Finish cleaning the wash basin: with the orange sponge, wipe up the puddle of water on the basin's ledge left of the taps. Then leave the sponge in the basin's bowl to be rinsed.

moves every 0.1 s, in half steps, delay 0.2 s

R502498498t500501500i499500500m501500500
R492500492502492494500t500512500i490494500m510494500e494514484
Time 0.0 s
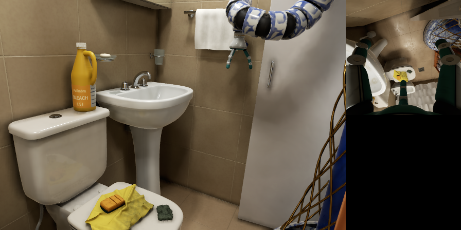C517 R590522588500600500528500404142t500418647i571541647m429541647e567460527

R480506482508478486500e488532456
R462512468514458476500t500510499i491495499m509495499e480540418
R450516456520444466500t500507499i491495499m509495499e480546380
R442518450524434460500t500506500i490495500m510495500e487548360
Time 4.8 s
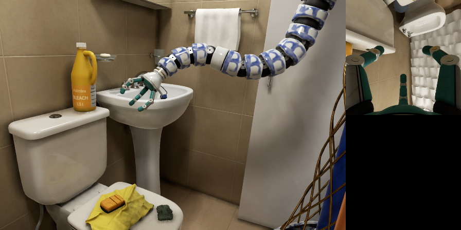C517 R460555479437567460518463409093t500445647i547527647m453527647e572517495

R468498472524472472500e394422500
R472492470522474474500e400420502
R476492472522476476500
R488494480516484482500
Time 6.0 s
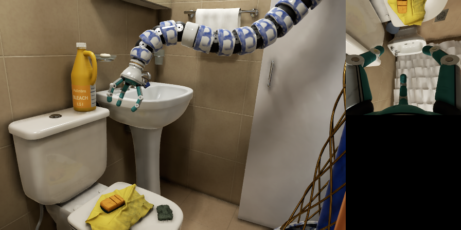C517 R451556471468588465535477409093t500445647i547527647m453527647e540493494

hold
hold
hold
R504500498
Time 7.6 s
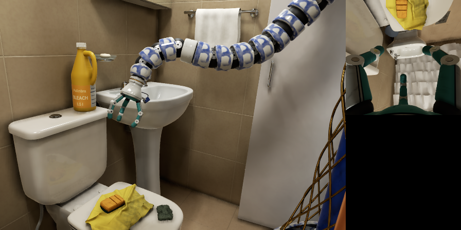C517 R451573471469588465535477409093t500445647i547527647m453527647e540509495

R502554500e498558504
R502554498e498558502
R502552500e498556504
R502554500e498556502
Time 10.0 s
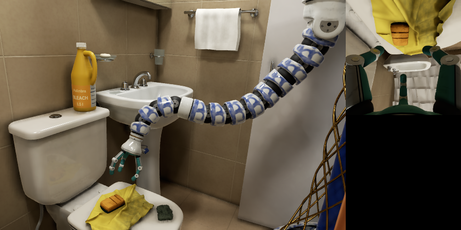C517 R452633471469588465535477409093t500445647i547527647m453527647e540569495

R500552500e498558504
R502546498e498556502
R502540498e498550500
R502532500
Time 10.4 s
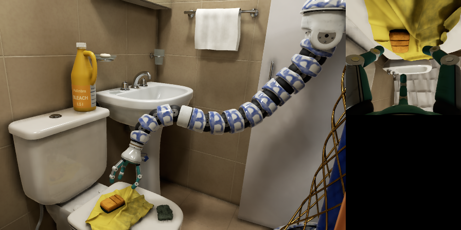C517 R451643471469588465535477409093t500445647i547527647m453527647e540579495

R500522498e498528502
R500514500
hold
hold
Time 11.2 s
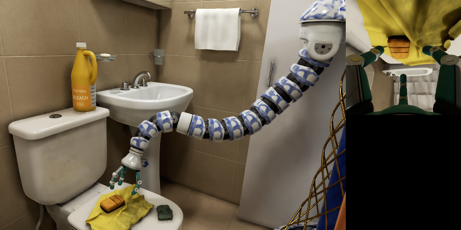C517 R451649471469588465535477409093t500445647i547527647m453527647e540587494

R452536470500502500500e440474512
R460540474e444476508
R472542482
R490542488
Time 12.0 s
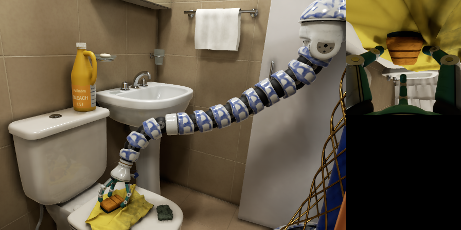C517 R441661465468588465535477409093t500445647i547527647m453527647e527580497

Rt500506500i495497500m505497500
Rt500512500i490494500m510494500
Rt500511500i490494500m510494500
Rt500512500i490494500m510494500
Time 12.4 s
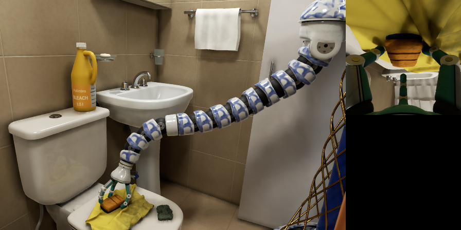C517 R441662464468588465535477409087t500448647i545526647m455526647e527580497

Rt500512500i489494500m511494500
R502498500t500512500i489494500m511494500
Rt500513500i489493500m511494500
Rt500514499i489492499m511494500
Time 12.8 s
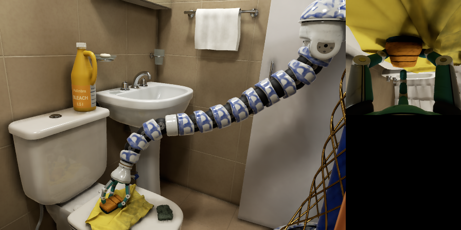C517 R441662464468588465535477409061t500462647i534521647m468518647e527580497

Rt500504499i497496499m503498500
Rt500507498i492493497m505497498
Rt500507498i492492497m505497498
R502498500
R504498502i493493498
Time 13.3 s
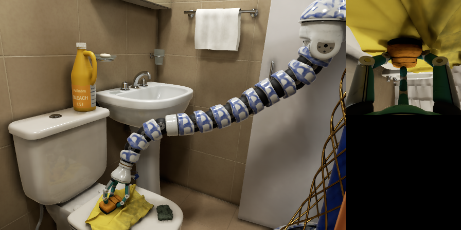C517 R441662465468588465535477409046t500469648i529520648m478513647e527580497

R506498504
R508498504
R508498506
R506498506
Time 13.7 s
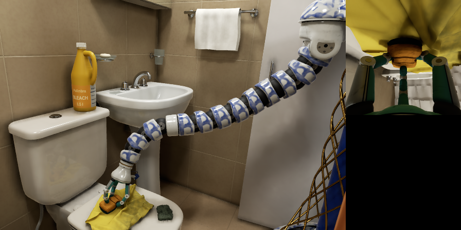C517 R442662465468588465535477409040t500471647i527518647m480511646e528581497

R504496506
hold
R502494504
R502492502
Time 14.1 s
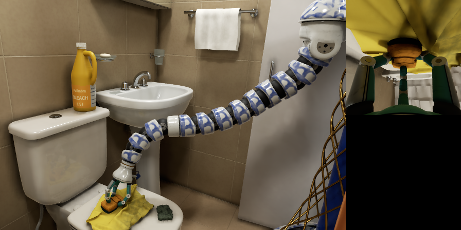C517 R443663466469588465535477409040t500471647i527518647m480511646e529583497

R502484502
R502472500
R502448498
R502428498
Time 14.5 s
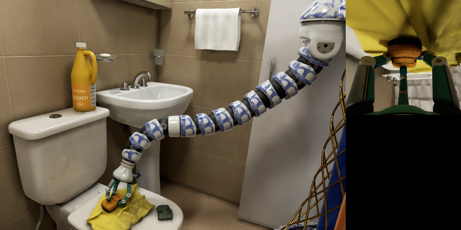C517 R443662467468588465535477409040t500471647i527518647m481511646e530583497

R500412498
R504412498
R500412498
R502424498
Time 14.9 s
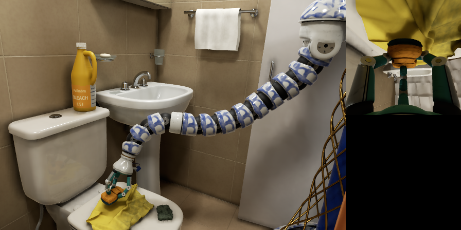C517 R443651467468588465535477409039t500471647i527518647m481511646e532582495

R500446500
hold
hold
hold
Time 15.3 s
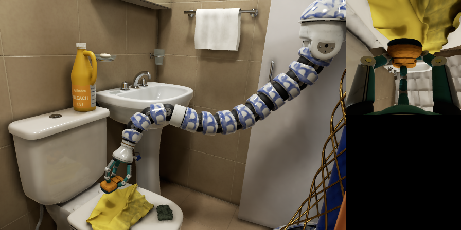C517 R443638466468588465535477409039t500471647i527518647m481511646e532578494

hold
R502470512
R504442522500502500500
R506408536502512496500
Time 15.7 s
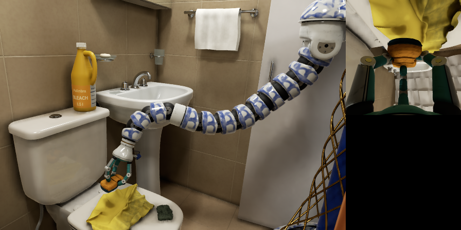C517 R443637466468588465535477409039t500471647i527518647m481511646e532578494

R510390544502524494500
R510378548504536492500
R510372552504542492500
R510372552504544492500
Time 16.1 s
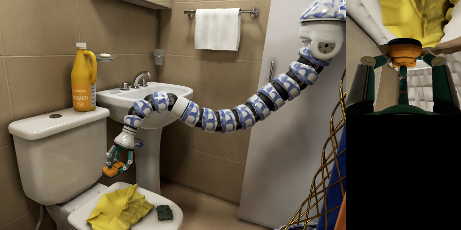C517 R444622473467589469526477406039t500471647i527518647m481511646e532574495

R508376554504542492500
R506396544502534494500
R506420536502528496500
R504440530502522498500
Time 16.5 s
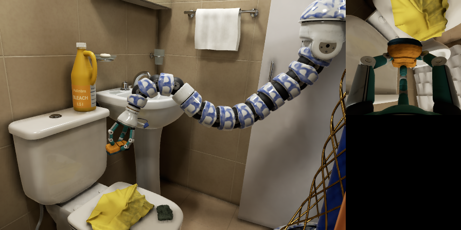C517 R445601483464591480501479402039t500471647i527518647m481511646e531564494

R502444528502520498500e490460492
R502440534502522498500e494448482
R504428542502526498500
R504418550502530500500e500422486
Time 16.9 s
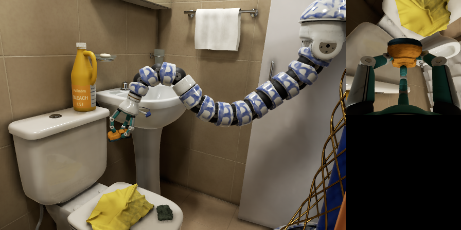C517 R445591489463592485487479403039t500471647i527518647m481511646e529557494

R502410562502534500500e498418500
R500402576502538502500e500408516
R498396590502542502500e500408536
R498402596502544504500e494420546
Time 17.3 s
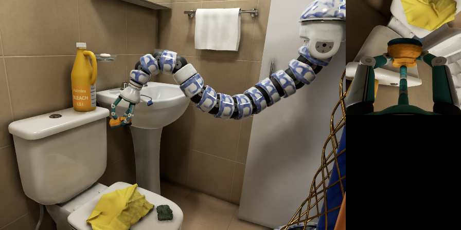C517 R445577498461592493470480407039t500471647i527518647m481511646e529546491

R494410604502544506500e488434556
R492422610502544506500
R486438618502542508500
R482448622502542510500
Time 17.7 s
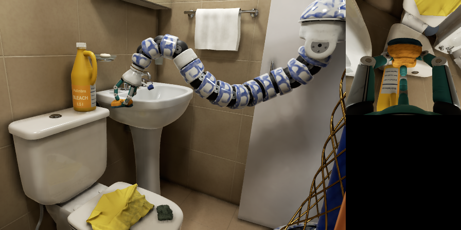C517 R444561515459591504448480417039t500471647i527518647m481511646e528531498

R480462626500536508500
R477474628500526506500
R475482632500516504500
R473486636
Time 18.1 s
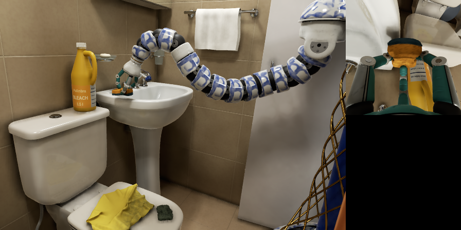C517 R440553537457589515430478432039t500471647i527518647m481511646e524526510

R471494632
R469500632
R468506626
R466516616
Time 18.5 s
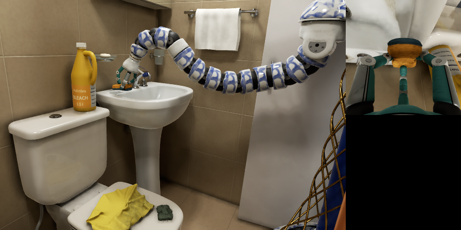C517 R435552560458589517427478435039t500471647i527518647m481511646e522520531

R468526596
R470530572e498470566
R480524542e496480540
R492512520e498494522
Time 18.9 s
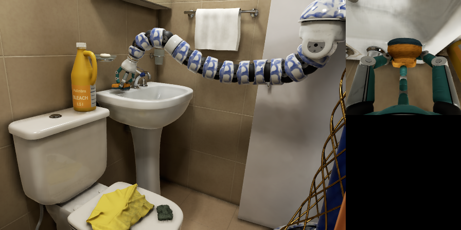C517 R429555580458589517427478436039t500471647i527518647m481511646e520512549

Re500500506
hold
hold
hold
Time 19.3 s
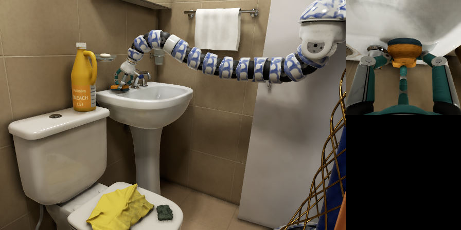C517 R427558584457589517427477435039t500471647i527518647m481511646e520510554

R502500498
R502504498500500502500
R502508498
R502510498
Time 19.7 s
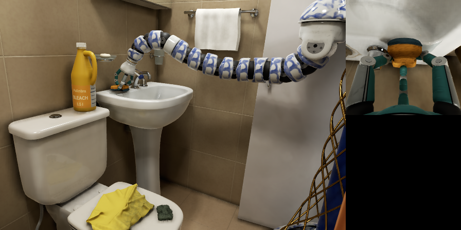C517 R427558584457589517427477435039t500471647i527518647m481511646e520510554

R504512498
R504512498500498500500
R504512498
R502510498
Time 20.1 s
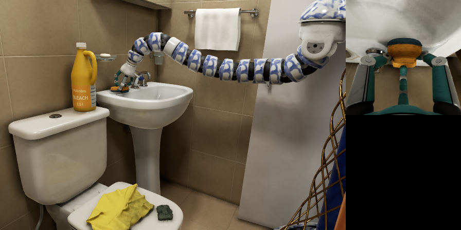C517 R427560584456588517428476435039t500471647i527518647m481511646e521513554

R502512498
R502496498
hold
hold
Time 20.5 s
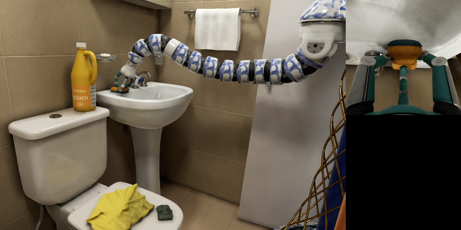C517 R427562584456588516428476435039t500472647i526518647m481511646e521514554

hold
hold
hold
R496500492500492502500
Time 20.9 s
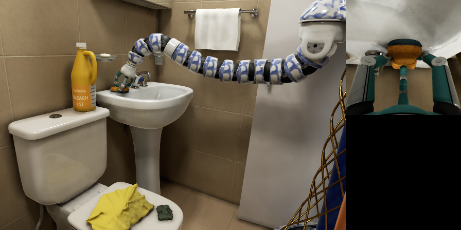C517 R427561584456588516428476435039t500472647i526518647m481511646e521514554

R490500482500484502500
R484502470500476500500
R480500460500470500500
R478498456500466500500
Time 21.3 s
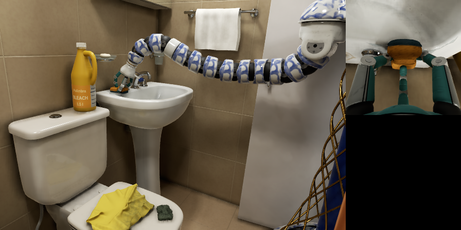C517 R426562582455588514432476431039t500472647i526518647m481511646e521514555

R480498454500466502500
R490498454500472500500
R500498454500480500500
R512498456
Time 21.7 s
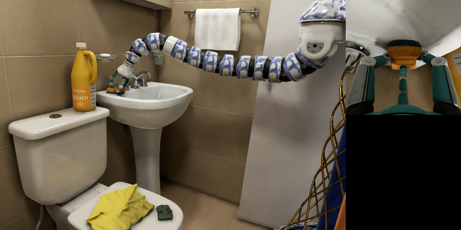C517 R422562575453588506446476419038t500472647i526518647m481510646e520509556

R522498458
R530498460500502498500
R536498462500508498500
R540500466498512494500
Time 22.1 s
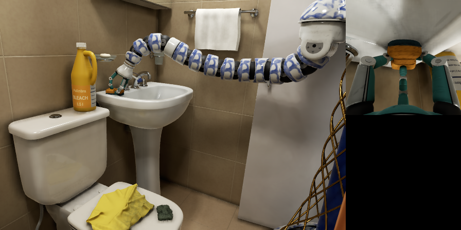C517 R424562568453588503451477416038t500472647i525518647m481510646e521512553

R538498472498516494500
R536500478498518492500e506514468
R528496486500520494500e506500476
R520498494500516496500e506494490
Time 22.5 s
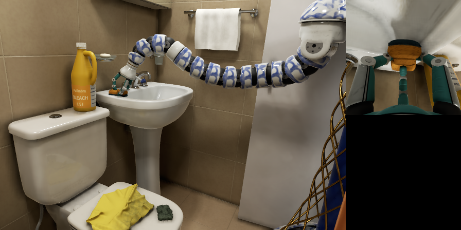C517 R430562562455589505445477419038t500472647i525518647m480511646e523520546

hold
R506500500
hold
hold
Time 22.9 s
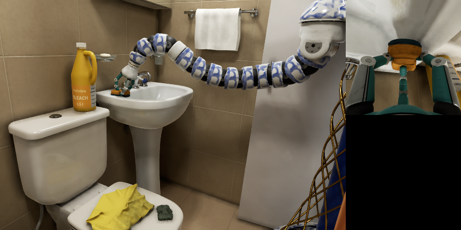C517 R433562561458590509438478424038t500472647i525518647m481511646e524520543

R502498498
R502498506500506498500
R502498522498516494500
R506498542498526494500
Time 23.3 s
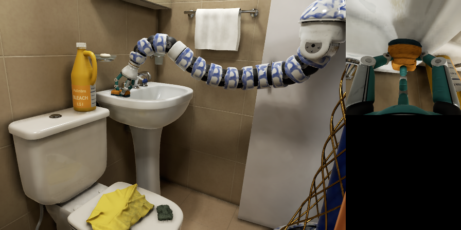C517 R433562561458590509438478424038t500472647i525518647m481511646e524520543

R512498562498532496500
R520498572500534498500
R530498574500532500500i495494498
R540500574502528500500e514510528
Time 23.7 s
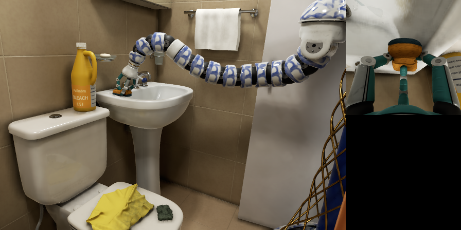C517 R434562569462592513427480434038t500472647i526518647m482511645e523518545

R546500572500524500500e530500538
R548500568500518500500e536496544
R548498564e536498546
R542498556
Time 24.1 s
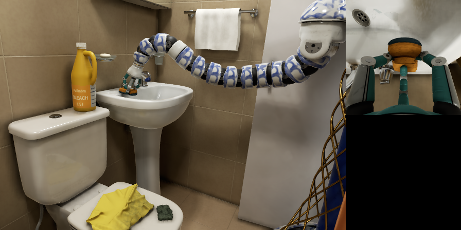C517 R441563581465592519418480447038t500472647i526518647m482511645e525519549

R536496548
R534498534
R534500516
R542502496502500500500
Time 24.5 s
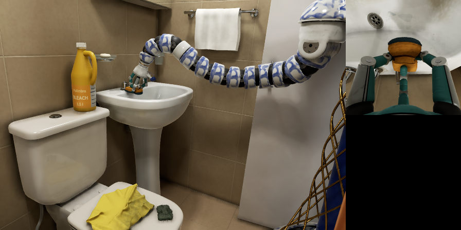C517 R447562590465592520416479450038t500472647i526518647m482511645e530520555

R552504484
R562510478502500502500
R564528480502498504500
R562548488
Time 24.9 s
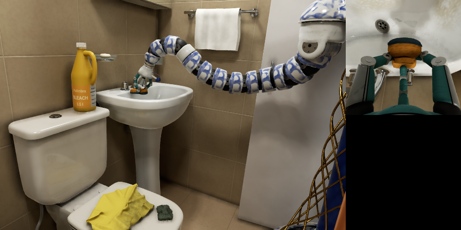C517 R455563591465591521416480449038t500472647i526518647m482511645e534525552

R556570498502496502500
R546586508504496502500
R532596514504496502500
R522596516504496502500
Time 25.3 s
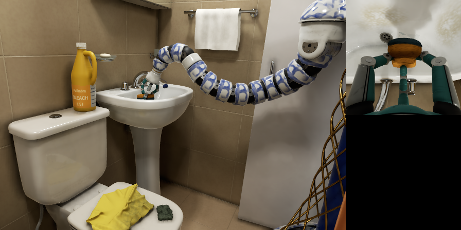C517 R465573589462590521418478448038t500472647i526518647m481511645e539536541

R514590516e522562496
R510576510502498502500e518552498
R506558506502498504500e516540498
R502538502
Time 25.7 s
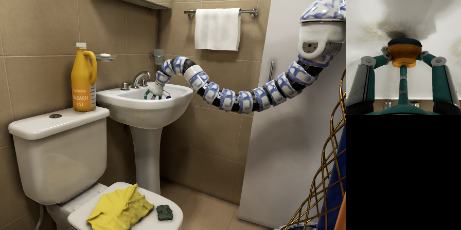C517 R468589592461589522419478445038t500472647i526518647m481511645e542549537

R502520502
hold
hold
hold
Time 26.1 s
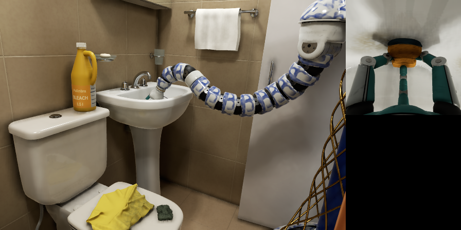C517 R468596593459589522420477445038t500472647i526518647m481511645e545554536

R502496498
Rt500501499i498496499m497502501
Rt500488500i509502500m485509502
Rt500478500i518508500m475514501
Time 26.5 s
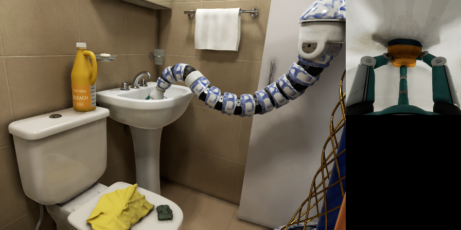C517 R468596593459589522420477445038t500472647i526518647m481511645e545555536

Rt500479499i519508499m476514500
Rt500483498i516507498
Rt500493499i509504499
Rt500499500i508503500
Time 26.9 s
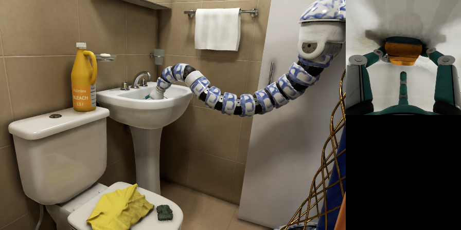C517 R468596593459589522420477445082t500449647i541525647m458524647e545555536

Ri507502500
R502484496
R504464492i508502500
R502430486i505501500
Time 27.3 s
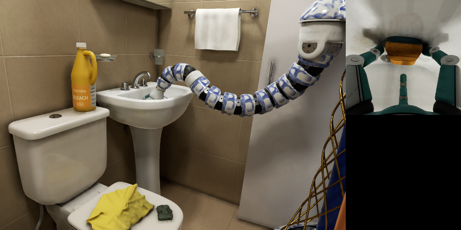C517 R468596593459589522420477445091t500445647i545527646m454527646e545554537

R502398480i498499501
R500378476
R496370472i496499500
R494376468e484416500
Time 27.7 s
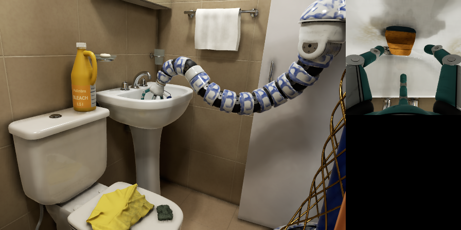C517 R468584590459588522420477444094t500446647i550528646m454527646e543549535

R490378466e486414504
R492390470
R494406472
R496434484
